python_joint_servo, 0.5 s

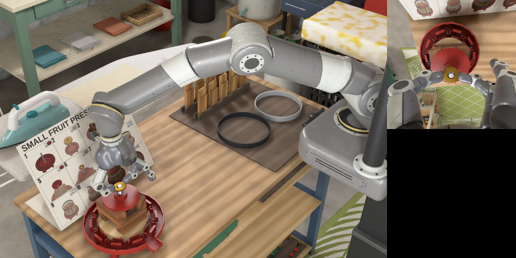R joints -58 59 -14 64 -7 71 119, 502 535 196, -1 -4 -100, -8 -100 4, 31, tips 0 -29 158, 30 95 176, 0 25 160, -30 95 176. Torso joints 931. Base. Camera -435 1197 1266, 55 -57 -61, -72 -69 0
arm.servo_j([-1.020, 1.027, -0.250, 1.122, -0.117, 1.235, 2.081])
arm.gripper.move(0.031)
arm.move_thumb(0.000, -0.029, 0.158)
arm.move_index(0.030, 0.095, 0.176)
arm.move_middle(0.000, 0.025, 0.160)
arm.move_ring(-0.030, 0.095, 0.176)
torso.move(0.931)
base.move(0.000, 0.000, 0.000)

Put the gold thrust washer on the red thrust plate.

arm.servo_j([-1.018, 1.056, -0.245, 1.120, -0.102, 1.202, 2.091])
arm.gripper.move(0.014)
arm.move_thumb(0.000, -0.026, 0.157)
arm.move_middle(0.000, 0.018, 0.158)
